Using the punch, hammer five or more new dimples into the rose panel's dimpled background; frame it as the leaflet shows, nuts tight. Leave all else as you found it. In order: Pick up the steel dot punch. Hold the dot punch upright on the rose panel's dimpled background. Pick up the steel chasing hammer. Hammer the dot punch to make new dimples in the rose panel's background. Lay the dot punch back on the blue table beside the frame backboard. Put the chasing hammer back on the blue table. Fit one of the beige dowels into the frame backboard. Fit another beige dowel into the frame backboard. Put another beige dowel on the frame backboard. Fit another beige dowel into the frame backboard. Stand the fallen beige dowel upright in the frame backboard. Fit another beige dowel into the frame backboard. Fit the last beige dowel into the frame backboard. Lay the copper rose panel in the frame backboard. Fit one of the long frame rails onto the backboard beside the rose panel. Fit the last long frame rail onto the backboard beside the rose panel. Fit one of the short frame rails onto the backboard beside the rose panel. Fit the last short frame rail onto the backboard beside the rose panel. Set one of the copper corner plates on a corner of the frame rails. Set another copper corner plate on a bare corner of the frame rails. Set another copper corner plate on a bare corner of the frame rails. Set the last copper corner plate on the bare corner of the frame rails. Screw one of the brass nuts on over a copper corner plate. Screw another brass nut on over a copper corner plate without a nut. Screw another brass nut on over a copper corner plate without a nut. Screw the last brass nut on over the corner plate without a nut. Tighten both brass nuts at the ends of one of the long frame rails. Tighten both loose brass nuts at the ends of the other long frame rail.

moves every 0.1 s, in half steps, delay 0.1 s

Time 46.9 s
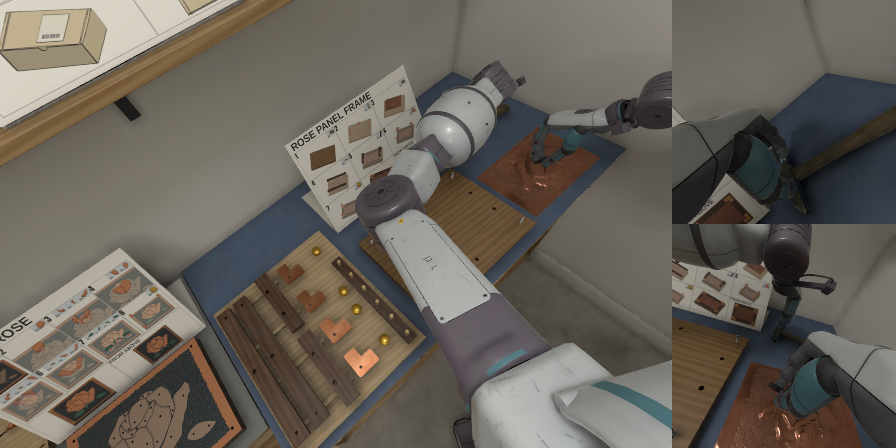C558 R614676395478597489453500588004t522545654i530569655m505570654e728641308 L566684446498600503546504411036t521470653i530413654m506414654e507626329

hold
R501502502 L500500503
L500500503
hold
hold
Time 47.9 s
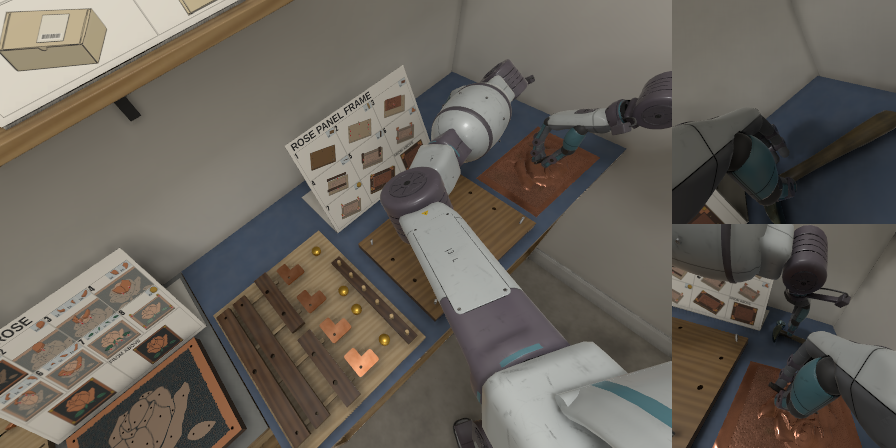C558 R615677396478597489453500588004t522545654i530569655m505570654e728641308 L576692453498600503547504412036t521470653i530413654m506414654e522627332

L501532502e512506499
L496516501
hold
hold
Lt500497500m500502500
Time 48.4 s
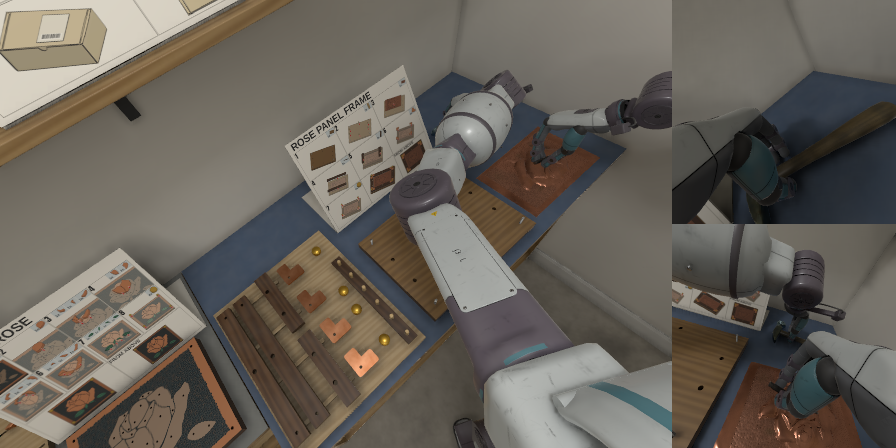C558 R614676396478597489453500588004t522545654i530569655m505570654e728641308 L576696453498600504547504412036t521470653i530413654m506414654e523628332

Lt500494500i500504500m500505500
Lt500494500
Lt500495500m500505500
Rt503515495m501495498 Lt500495500i500504500m500505500
Lt500499500m500505500
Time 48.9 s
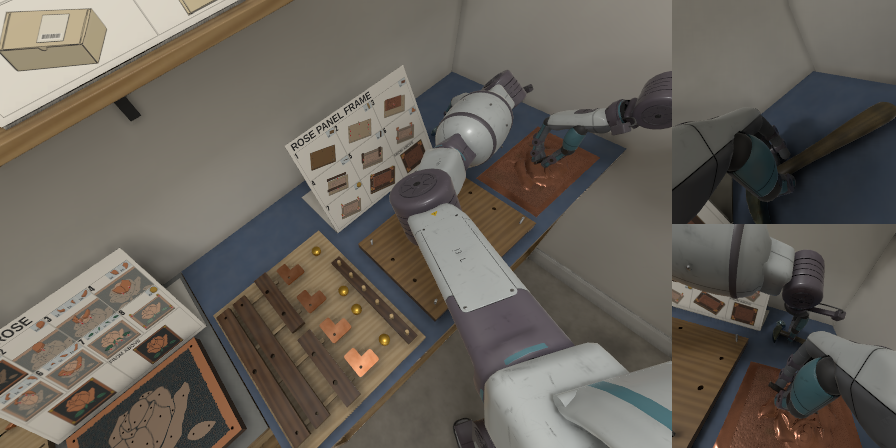C558 R614676396478597489453500588004t522545654i530569655m506570654e728641308 L576696453498600504547504412024t521463654i530418654m506421654e523628332

Lt500501500i500504501m500505500
Li500504501m499500500
Li500505500m500499499
Li500507499
Lt500498499i500502499m500501499
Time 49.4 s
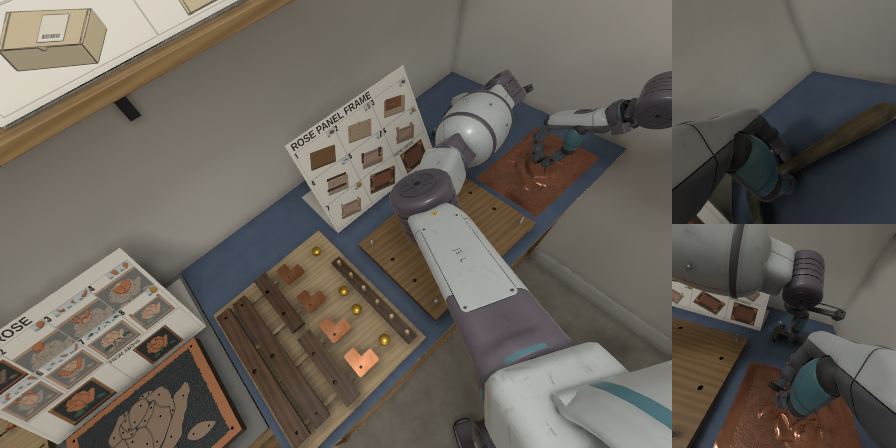C558 R614676396478597489453500588004t522545653i530570655m506570655e728641308 L576696453498600504547504412022t521465654i530424655m506422654e523628332

Lt501485496i500510497m500505499
Lt503471491i499517494m500510497
Lt504463486i499523491m501512496
L500500500
Li500524490m501512495
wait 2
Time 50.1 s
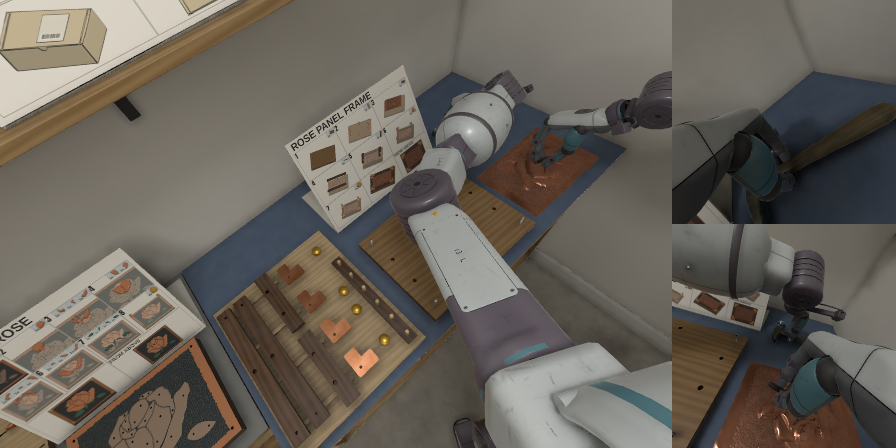C558 R614676396478597489453500588004t522545653i530570655m506570655e728641308 L576696453498600504547505412016t521462653i530425655m506424654e523628332

hold
hold
hold
L499500498
hold
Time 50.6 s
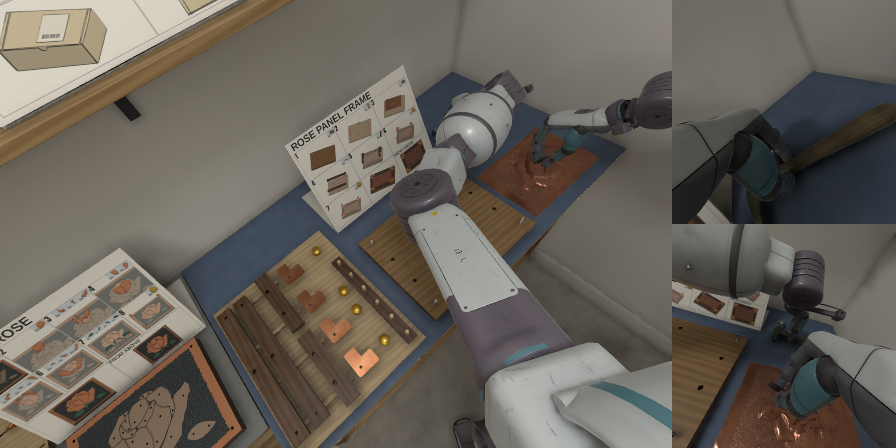C558 R614676396478597489453500588004t522545653i530570655m506570655e728641308 L576696453498600504547505412016t521462653i531426655m506424654e523628332

hold
hold
R502478499501500504500 L500472500
R503462498498504511500 L498444501
R511468495492510530500 L498426501
R516492491487516549500 L500436497t504480491i499515494m500504499e484472509
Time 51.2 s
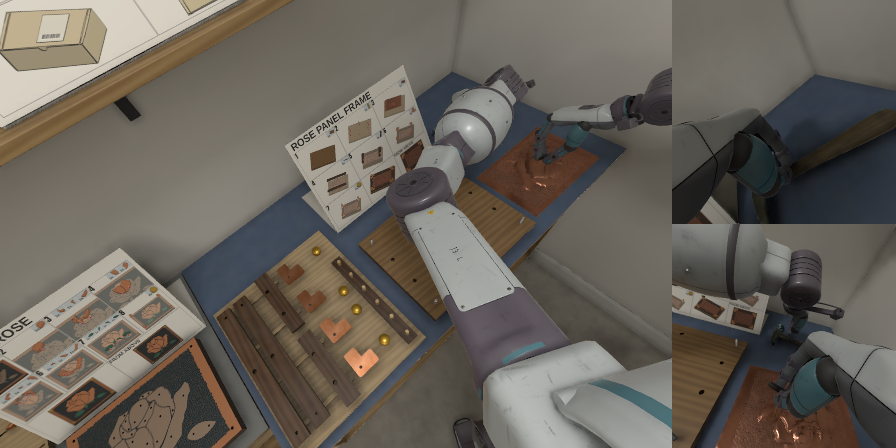C558 R614671395472595489455497589004t522545653i530570655m506570655e731639305 L575688453498600504547505412000t521446649i530435651m507434650e520625333

R521504492485520558500 L505436496t504480491e484470509
R522506493486522559500 L506430495498498497500t500510505i499494503m499494505e486472508
R520508493486522559500 L511430482491492481500t500507504i498497502m499497504e480482503
R516510491485520558500 L516430468488486467500t500504503i499499502m499499503e472492496
R510506493490512537500 L511456475490490473500t500498501i500502501m500504501
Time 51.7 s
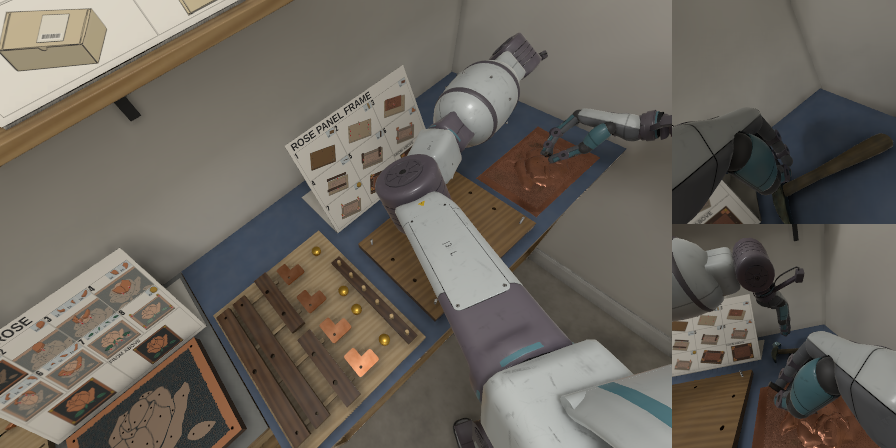C558 R617670393426566487475491596004t522545653i530570655m506570655e739643285 L578670450507600501550497414000t521452652i530432654m506431654e515620334

R503504498498506514500 L503486490i500504500m500504500
R501504502500502503500 Lt501496499i500503499m500502499
Lt502482493i499512495m501506497
Lt504472488i499519492m501509496
Lt503480492i499514494m500506497
